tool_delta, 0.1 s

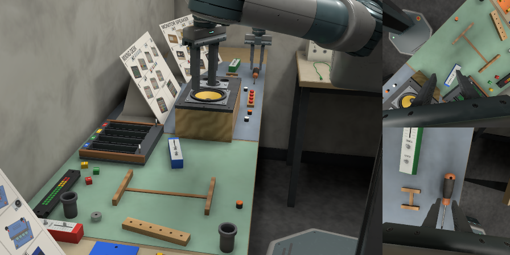R 328 615 2041, 0 100 0, 98 0 -19, 32. L 40 401 1164, 0 100 0, -71 0 -70, 56. Base. Camera 1451, 0 42 91, 100 -1 0

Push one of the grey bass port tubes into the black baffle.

R500500468500500500499 L500500500500500500500 B500500500
